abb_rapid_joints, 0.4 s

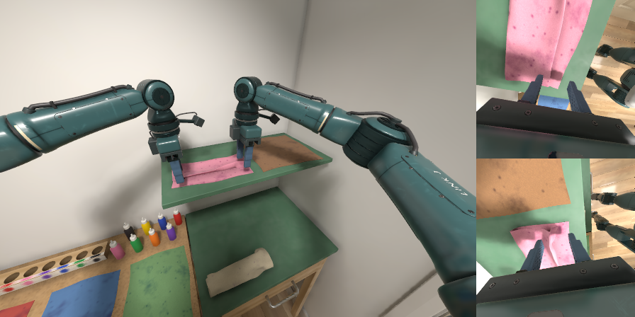R joints 99 24 -81 69 95 -102 -53, 551 -128 1201, 0 5 -100, -98 -17 -1, 49. L joints 103 20 -86 77 101 -98 -22, 514 69 1200, 0 -5 -100, -99 -17 1, 49. Torso joints 508. Base. Head -12 30. Camera 118 -19 1461, 85 -18 -50, -21 -98 0
T_ROB_R: MoveAbsJ [99.0,23.8,-81.2,69.5,95.5,-102.4,-52.8], vmax, fine, tool0;
T_ROB_R: g_MoveTo 48.8;
T_ROB_L: MoveAbsJ [102.6,20.5,-86.3,77.0,101.3,-97.7,-22.4], vmax, fine, tool0;
T_ROB_L: g_MoveTo 48.9;
Set_torso [508.2];
Set_base [0.0,0.0,0.0];
Set_head [-12.0,30.1];

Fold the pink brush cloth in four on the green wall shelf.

T_ROB_R: MoveAbsJ [100.0,23.3,-80.7,68.5,95.8,-103.6,-53.1], vmax, fine, tool0;
T_ROB_L: MoveAbsJ [103.6,19.9,-85.7,75.9,101.9,-99.0,-22.6], vmax, fine, tool0;
Set_head [-12.0,30.2];
